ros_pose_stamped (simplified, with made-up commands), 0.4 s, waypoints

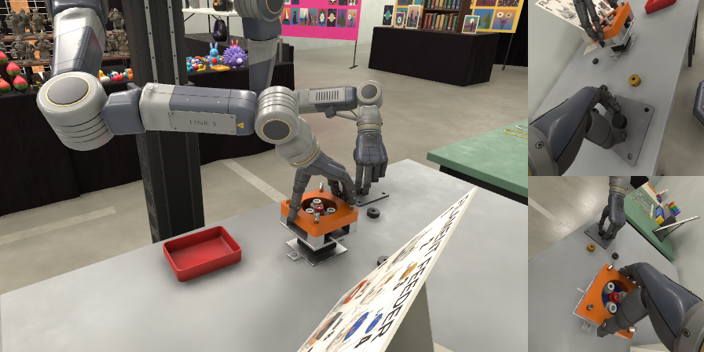R 478 90 96, -1 -1 -100, -1 100 -1, 96, tips 15 -13 122, 21 110 122, 4 108 125, -13 108 121, -28 100 104. L 363 340 21, 0 0 -100, -77 64 0, 37, tips 15 -21 124, 24 -73 125, 6 -72 125, -10 -40 66, -22 -39 60. Base. Camera 955 -346 472, -75 49 -44, 55 84 0
right_pose: {position: {x: 0.4777, y: 0.0900, z: 0.0962}, orientation: {x: 0.006, y: -1.000, z: 0.004, w: 0.003}}
right_gripper: {position: 0.0960}
right_thumb: {thumb_x: 0.0153, thumb_y: -0.0133, thumb_z: 0.1223}
right_index: {index_x: 0.0209, index_y: 0.1103, index_z: 0.1224}
right_middle: {middle_x: 0.0038, middle_y: 0.1076, middle_z: 0.1246}
right_ring: {ring_x: -0.0127, ring_y: 0.1075, ring_z: 0.1209}
right_little: {little_x: -0.0275, little_y: 0.1003, little_z: 0.1040}
left_pose: {position: {x: 0.3625, y: 0.3397, z: 0.0213}, orientation: {x: 0.423, y: -0.906, z: 0.001, w: 0.001}}
left_gripper: {position: 0.0370}
left_thumb: {thumb_x: 0.0148, thumb_y: -0.0206, thumb_z: 0.1241}
left_index: {index_x: 0.0239, index_y: -0.0729, index_z: 0.1251}
left_middle: {middle_x: 0.0063, middle_y: -0.0723, middle_z: 0.1250}
left_ring: {ring_x: -0.0101, ring_y: -0.0402, ring_z: 0.0658}
left_little: {little_x: -0.0216, little_y: -0.0389, little_z: 0.0596}
base: {forward: 0.0000, left: 0.0000, turn_left: 0.000}

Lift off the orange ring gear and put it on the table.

right_pose: {position: {x: 0.4779, y: 0.0900, z: 0.1159}, orientation: {x: 0.003, y: -1.000, z: 0.002, w: 0.003}}
right_gripper: {position: 0.0924}
right_thumb: {thumb_x: 0.0159, thumb_y: 0.0236, thumb_z: 0.1252}
right_index: {index_x: 0.0201, index_y: 0.0862, index_z: 0.1286}
right_middle: {middle_x: 0.0039, middle_y: 0.0956, middle_z: 0.1258}
right_ring: {ring_x: -0.0125, ring_y: 0.1015, ring_z: 0.1227}
right_little: {little_x: -0.0274, little_y: 0.1003, little_z: 0.1040}
left_pose: {position: {x: 0.3651, y: 0.3363, z: 0.0472}, orientation: {x: 0.422, y: -0.907, z: 0.000, w: 0.000}}
left_gripper: {position: 0.0312}
left_thumb: {thumb_x: 0.0153, thumb_y: -0.0256, thumb_z: 0.1236}
left_index: {index_x: 0.0234, index_y: -0.0699, index_z: 0.1251}
left_middle: {middle_x: 0.0063, middle_y: -0.0698, middle_z: 0.1245}
left_ring: {ring_x: -0.0101, ring_y: -0.0400, ring_z: 0.0656}
left_little: {little_x: -0.0213, little_y: -0.0389, little_z: 0.0597}
base: {forward: -0.0001, left: 0.0001, turn_left: 0.000}
